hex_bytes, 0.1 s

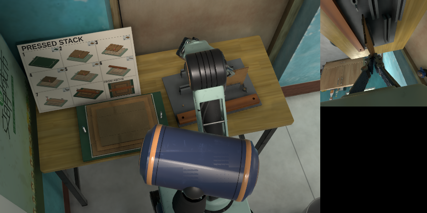R 272 1261 790, 62 77 18, -29 1 96, 4. Camera 2163, 0 89 45, 100 0 0

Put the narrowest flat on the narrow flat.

7657CD7247AB808848FFF
